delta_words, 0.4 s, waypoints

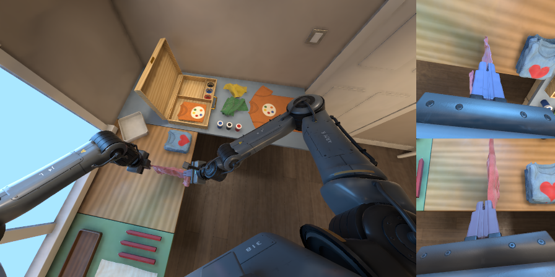R -104 692 112, -64 76 7, 3 -7 100, 2. L -301 688 147, 0 100 0, 18 0 98, 2. Base. Head -25 67. Camera 965, 0 92 40, 100 0 0

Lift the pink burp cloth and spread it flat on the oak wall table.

R right 0 tipaway 0 close 2 L right 0 tipaway 0 close 2
